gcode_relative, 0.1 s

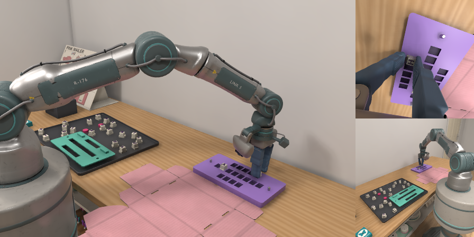R 703 -283 797, -1 0 -100, -99 -15 1, 24. Base. Camera -66 -869 1371, 55 74 -38, 81 -59 2

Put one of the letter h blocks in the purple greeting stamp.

G91 G1 X0.0 Y0.0 Z0.0 A0.0 B0.0 C0.0 S29.6
